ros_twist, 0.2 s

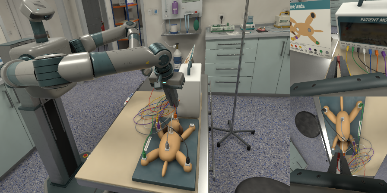R 779 -136 229, 12 37 -92, -97 23 -4, 11. L 628 351 124, 65 27 -71, 37 -93 0, 11. Base. Camera 899 -871 641, -29 85 -44, 96 27 -10

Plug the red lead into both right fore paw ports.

right_twist: {linear: {x: 0.154, y: 0.132, z: -0.094}, angular: {x: 0.53, y: -0.08, z: -0.10}}
right_gripper: {position: 0.000}
left_twist: {linear: {x: 0.110, y: 0.017, z: -0.041}, angular: {x: 0.01, y: -0.03, z: -0.55}}
left_gripper: {position: 0.000}
cmd_vel: {linear: {x: 0.000, y: 0.000}, angular: {z: 0.00}}
